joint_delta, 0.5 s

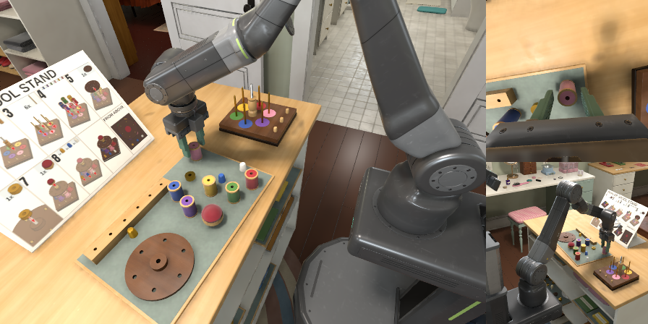R joints -14 45 73 0 63 25, 612 66 50, 0 0 -100, -18 -98 0, 48. Torso joints 417. Base. Camera 225 498 541, 34 -62 -71, -90 -42 -6

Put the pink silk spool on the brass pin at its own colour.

R501495499500506499474 B500500500
